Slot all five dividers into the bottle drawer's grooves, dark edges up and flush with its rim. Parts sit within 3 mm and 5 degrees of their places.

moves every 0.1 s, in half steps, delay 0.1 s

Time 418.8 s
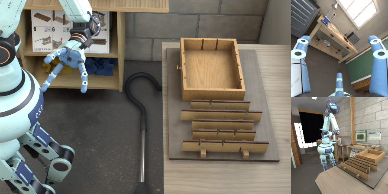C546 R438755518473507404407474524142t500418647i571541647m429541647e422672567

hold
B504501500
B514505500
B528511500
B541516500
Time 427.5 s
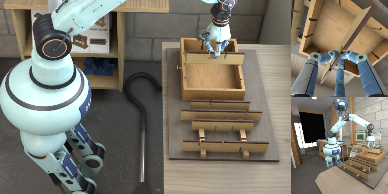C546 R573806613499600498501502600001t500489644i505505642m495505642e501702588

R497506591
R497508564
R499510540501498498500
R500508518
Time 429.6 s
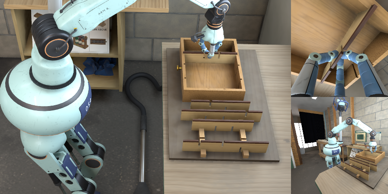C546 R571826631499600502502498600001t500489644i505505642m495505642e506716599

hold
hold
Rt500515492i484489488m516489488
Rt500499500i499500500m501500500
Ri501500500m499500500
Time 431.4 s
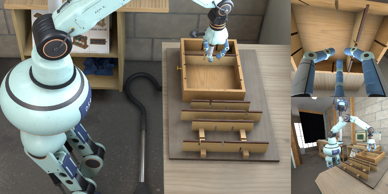C546 R572815614500600502548498588028t500478646i519511647m481511647e503706591

R505500405499574502500
R507500406497572501500
R507500406498572499500
R505500405500572500500
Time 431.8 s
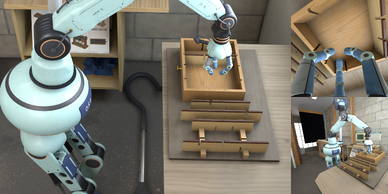C546 R574815594501600501587499550028t500478646i519510647m481511647e503703581

R504500407500572500500
R504500407497572501500
R505500405497572501500
R507500406500572500500
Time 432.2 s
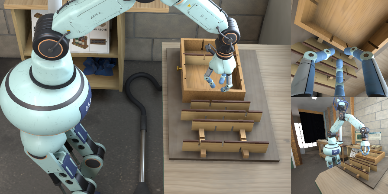C546 R575815573501600500600499497028t500478646i519510647m481511647e503702571

R507500406500572500500
R505500405500572500500
R505500405499572502500
R505500405499572502500
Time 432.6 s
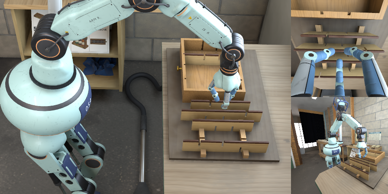C546 R576815553500600500584500446028t500478646i519510647m481511647e504704562

R505502405498572499500
R504502407498572499500
R504502407500572500500
R506504412500568500500
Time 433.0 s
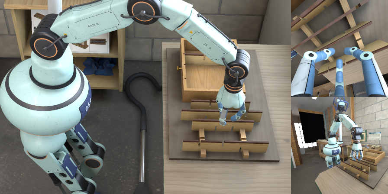C546 R577815532500600500544500410028t500478646i519510647m481511647e505708552

R504508425500558500500
R503510443500546500500
R504512463500532500500
R501512480498520499500
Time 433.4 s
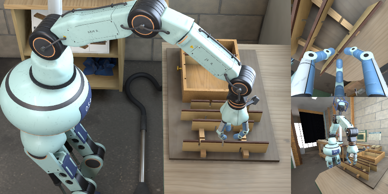C546 R578817518499600501505501400028t500478646i519510647m481511647e506714543

R501506494
hold
hold
R500500500
R500506500
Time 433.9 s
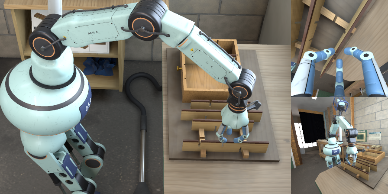C546 R578818516500600500499500400028t500478646i519510647m481511647e506715542

R502518501500498500500
R502532501t500503499i495497498m506497498
R502542501t500513494i482490490m518490490
R502540501t500504501i495498500m505497500
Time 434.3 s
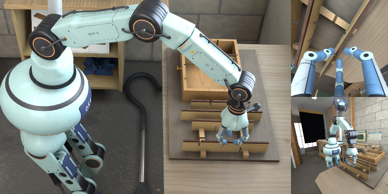C546 R579822516499600500500500400026t500479646i518510647m482511647e507717542

R499526502t500501502
R499514502t500495502i506503504m494503504
R500504500t500512494i486492492m514492492
Rt500524486i471483478m529483478
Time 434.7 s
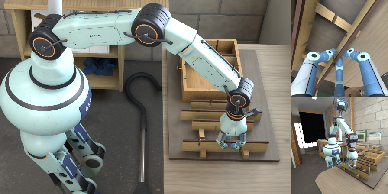C546 R579828516499600500500500400015t500483646i512508646m488507646e509721541

Rt500502502i499499502m501499502
Rt500494502i503501504m492503504
Ri502500503
Ri498498501m495502501
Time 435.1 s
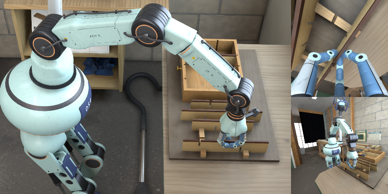C546 R579828516500600500500500400007t500485646i507505645m492505645e509721541

hold
Ri496497500
Rt500507497i491495494m510495495
Rt500520490i478487481m525486483
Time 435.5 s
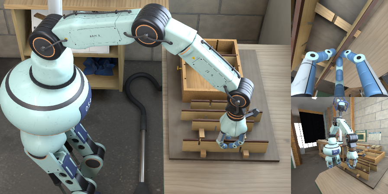C546 R579828516500600500500500400011t500482646i506504647m487507647e509721541

Rt500529482i469481467m534480469
Rt500528481i469481466m533482469
Ri468480466
hold
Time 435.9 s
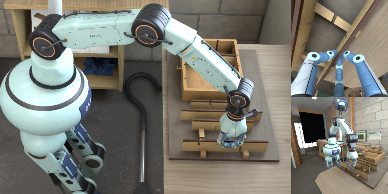C546 R579828516500600500500500400000t500487644i502503644m493503644e509721541

hold
R499486502
R499472502
R500452500
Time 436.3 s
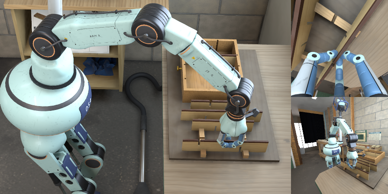C546 R579827516500600500500500400000t500487644i502503644m493504644e509720541

R500436504
R499422522500496500500t500526483
R494422549500490500500
R491446581500476500500
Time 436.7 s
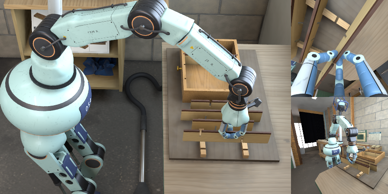C546 R579814518500600500501500400000t500488644i502503644m493503644e505713543

R487478604502464501500
R487494613502454501500
R488498612502450501500
R488500612502446501500
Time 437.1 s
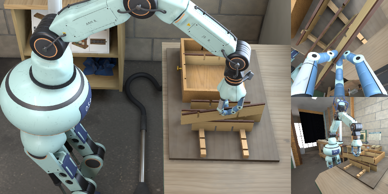C546 R576807539500600500525500403000t500488644i502503644m493503644e502702554

R486500611502444501500
R488500607502442501500
R488500607501440503500
R489500605501440503500
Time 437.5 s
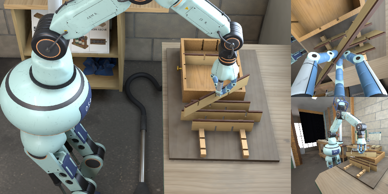C546 R573807562500600501563501422000t500488644i502503644m493503644e500698565

R488500607502442501500
R487498609502442501500
R487498609502444501500
R488500612502448501500
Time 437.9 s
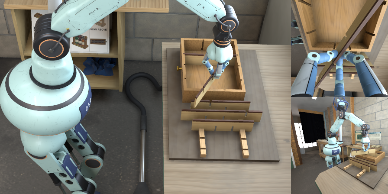C546 R571807585498600500590502457000t500488644i502503644m493503644e499697576

R489502610501454503500
R488506598499462502500
R490510583500472500500
R494512558502482501500
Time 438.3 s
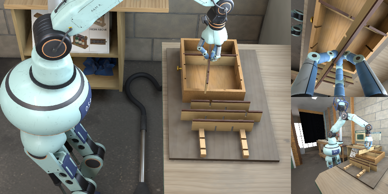C546 R568807608497600499599503490000t500488644i502503644m493503644e499699587

R496514534502492501500
R499512515
hold
hold
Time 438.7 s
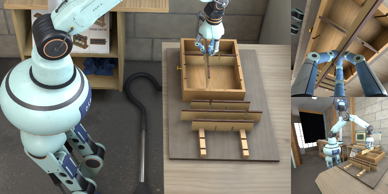C546 R567810617497600500600503499000t500488644i502503644m493503644e500702591

hold
hold
R501498503501496494500
R502498505501494489500
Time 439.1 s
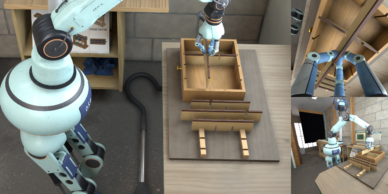C546 R567810617497600500600503498000t500488644i502503644m493503644e500702591

R500500504502496492500
R499506502
R500510500
R500512500
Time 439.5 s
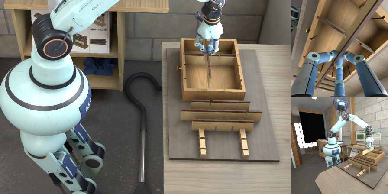C546 R567810618502600501600498501000t500488644i502503644m493503644e498700591

R500514500
R500518500
R500528500
R500536500
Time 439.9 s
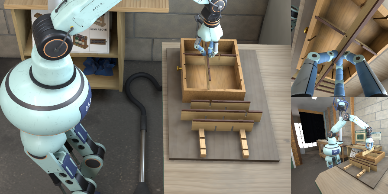C546 R567814618502600501600498501000t500488644i502503644m493503644e500702592

R500540500
R500540500
R500536500
R498530499
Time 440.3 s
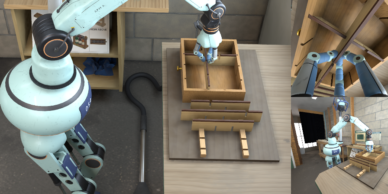C546 R567822618502600501600498501000t500488644i502503644m493503644e502706593

R500518500
R500510500
hold
hold
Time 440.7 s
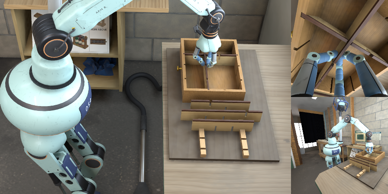C546 R567827618502600501600498501000t500488644i502503644m493503644e504709593

R500500500
hold
Rt500520488i475484476m526486479
Rt500507496i490494493m510495494
Rt500499500i501500500m499500500
hold
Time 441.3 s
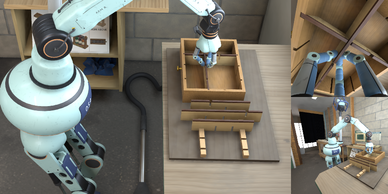C546 R567827618502600501600498501002t500487644i503503645m492504644e504709593

hold
Rm502499499
Ri499499499
R500498500t500499499i501500499m500500499
R500484500
R499466497498504499500t500495500i506503500m495503500
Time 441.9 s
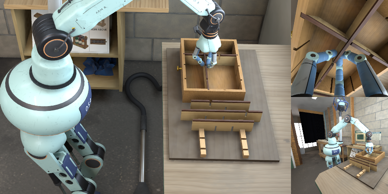C546 R567826618502600501600498501007t500484644i505505645m490505644e504709593

R500450487500518500500t500492502i514506501m493504502
R503444470500534500500m493504502
R506458442500554500500t500499502i509504502m495503502
R507478420501568503500m497502501
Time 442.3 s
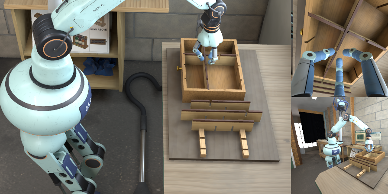C546 R568816613503600500599497483024t500477646i516510645m484509646e501703591

R509492407501574503500t500502501
R507498406499576502500
R507500406500576500500m499501500
R507500406500574500500
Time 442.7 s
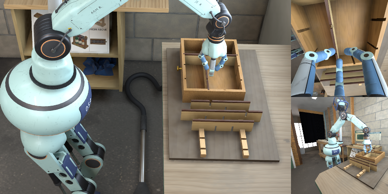C546 R569814594501600500574499433026t500479647i519511647m482510646e501700581

R507502406500574500500
R508504409502574501500
R508506418502568501500
R506508429500558500500
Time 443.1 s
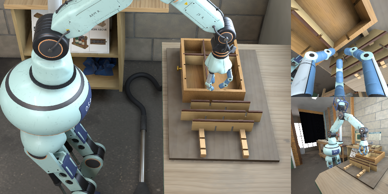C546 R571815574500600501528500404027t500479647i519511647m481511646e501700572

R503512452500540500500
R502514471500526500500
R502510488498514499500
hold
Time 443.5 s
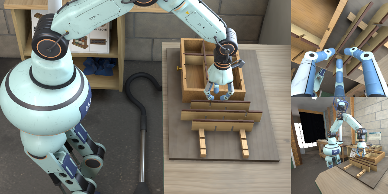C546 R572817564500600501500501400027t500479647i519511647m481511646e503702566

hold
R500514500500500500500
R501530498t500501500m501500500
R502540496500502500500t500508497i491494496m509495496
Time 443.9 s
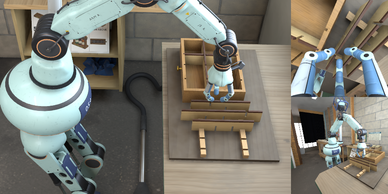C546 R572820564500600500499500400027t500479647i519511647m481511646e503702566

R501540498t500505500i496498500m504498500
R500530500500500500500t500504501i497498501
R499516502t500502501i499500502m501500502
R500506500i498499500m501499500
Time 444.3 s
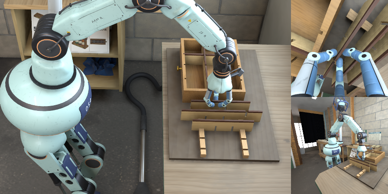C546 R572827564500600500499500400017t500485647i514508646m485508646e506707566

R500502500t500511494i486492492m514492492
Rt500505500i496497500m503498500
Rt500498501i502501501
Rm499499503
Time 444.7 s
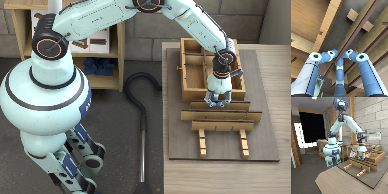C546 R572827564500600500499500400007t500488646i508506645m491507645e507708566

Rm501498501
Rm503497501
Rm504497500
Rt500503499i498498499m503498498
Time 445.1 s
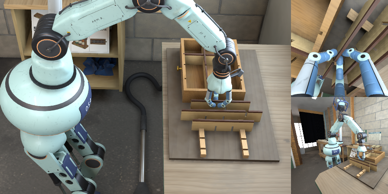C546 R572827564500600500499500400011t500485647i513508646m491506647e507707566

Rt500516492i483490489m517490487
Rt500527483i470482476m528483474
Rt500531478i467481469m532479466
Rm530479468
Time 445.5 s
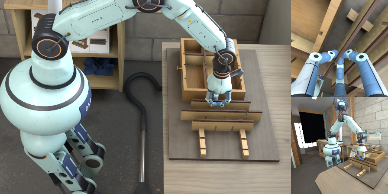C546 R572827564500600500499500400001t500489645i507505643m496505644e507708566

Rm531480467
hold
hold
R500484500t500528480
R500468500
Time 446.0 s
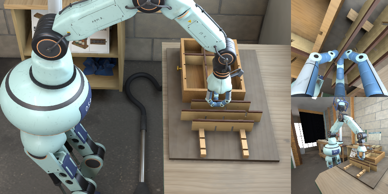C546 R572827564500600500499500400000t500489645i506505643m496505644e507708566

R500446500
R499430502500498500500
R503422520500484500500
R503430540499466502500
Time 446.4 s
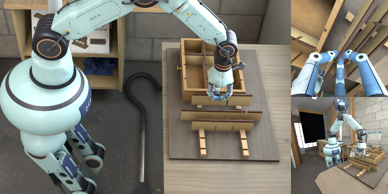C546 R572816564501600500499500400000t500489645i506505643m496505644e503701566

R505452550499444502500
R505478550502428501500
R505494546502420501500
R505500541500420500500
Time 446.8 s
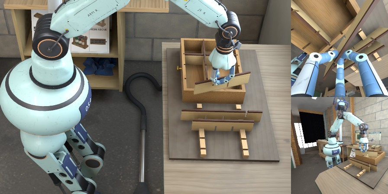C546 R573806574500600500537500407000t500489645i506505643m496505644e499697570

R503500540500420500500
R503500538502420501500
R504500536502420501500
R504500534502418501500
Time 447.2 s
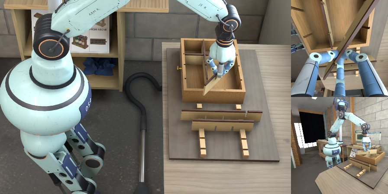C546 R574806582500600501583501444000t500489645i506505643m496505644e500698574

R504500536500418500500
R502500535500420500500
R503500533500420500500
R504500534502420501500
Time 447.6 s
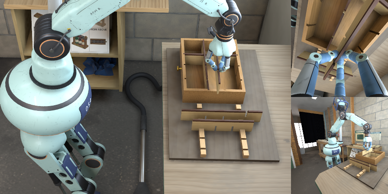C546 R574806590499600501600501501000t500489645i506505643m496505644e501699578

R504500536501420503500
R504500536499418502500
R503502538500420500500
R503502538500420500500
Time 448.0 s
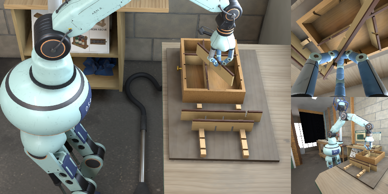C546 R575806597498600500581502558000t500489645i506505643m496505644e502702582

R503502540499420502500
R504502543499422502500
R503506545500430500500
R503508540500440500500
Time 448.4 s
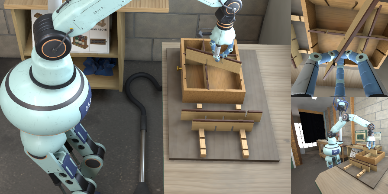C546 R576806606498600499535502594000t500489645i506505643m496505644e503704586

R504510531500458500500
R502514522500476500500
R501510512500488500500
hold
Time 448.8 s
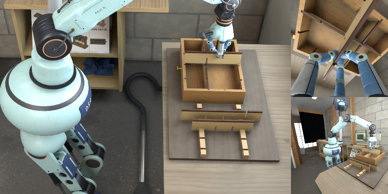C546 R576809613498600498502502600000t500489645i506505643m496505644e504707590

hold
hold
hold
R501504498504504502500
R502508496506506501500
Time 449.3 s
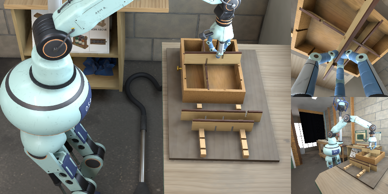C546 R576809614498600498501502600000t500489645i506505643m496505644e504707590

R502512496506504501500
R501512498
R500514500
R499518502
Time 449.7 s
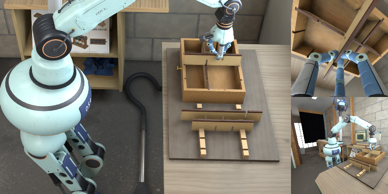C546 R577811613497600502503498600000t500489645i506505643m496505644e505709589

R500528500
R500536500
R500540500
R500540500
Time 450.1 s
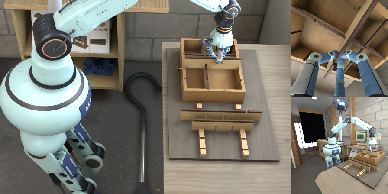C546 R576817613497600502503498600000t500489645i506505643m496505644e507711590

R500536500
R498530499
R500518500
R499512502
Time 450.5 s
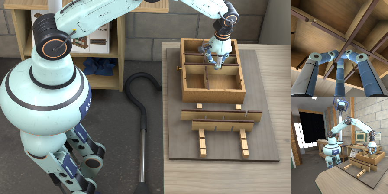C546 R577825613497600502503498600000t500489645i506505643m496505644e509716590

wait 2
Rt500522486i476485480m525483477
Rt500508496i491494495m510494494
Rt500499500i501500500m499500500
Rt500498500i501501500m498501500
